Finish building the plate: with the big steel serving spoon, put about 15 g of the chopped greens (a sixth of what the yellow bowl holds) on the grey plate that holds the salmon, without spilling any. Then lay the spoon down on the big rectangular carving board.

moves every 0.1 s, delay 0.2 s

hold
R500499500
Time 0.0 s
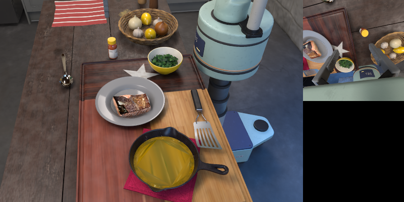C546 R460649521500600500486500599080e539543544

hold
Re502504501
Re504506501
Re506509501
Re507511501
Re507513502
Re508515502
Re508517502
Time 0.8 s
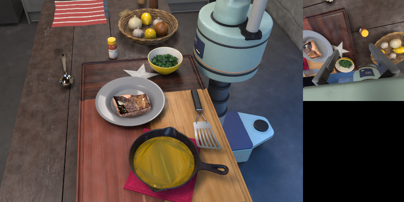C546 R459649521500600500486500599080e541546544

Re509519502
R501498500e509521502
Re509522502
Re508523502
Re508523502
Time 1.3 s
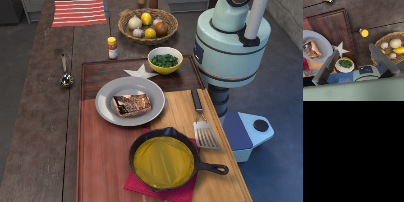C546 R459649521500600500486500599080e544553545

Re507523502
Re507523501
Re506524501
R500500500e506525501
Re506525501
